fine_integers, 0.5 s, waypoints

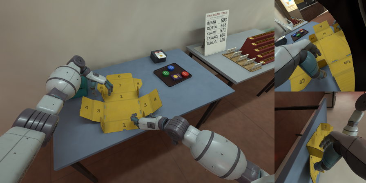R 551 -127 64, 83 -2 -56, 2 100 -1, 73, tips 21 11 153, 30 104 154, 6 106 154. L 782 118 65, -21 0 -98, 2 100 -1, 73, tips 22 -12 154, 30 -105 155, 6 -107 154. Base. Head -10 47. Camera 132 -14 749, 67 -12 -73, -17 -98 0
55085,-12734,6390,153,21698,-186,7291,2147,1150,15329,2989,10405,15445,570,10555,15441,78226,11815,6549,-248,-29333,70,7278,2176,-1245,15364,2983,-10470,15497,560,-10658,15439,0,0,0,-1753,8207

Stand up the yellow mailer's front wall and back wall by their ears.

55035,-12729,6212,140,21701,-184,6251,2153,1790,15330,2989,9608,15447,572,9858,15443,78253,11786,6435,-245,-29372,46,6667,2170,-1601,15296,2984,-9992,15421,561,-9959,15457,-1,0,-1,-1751,8212
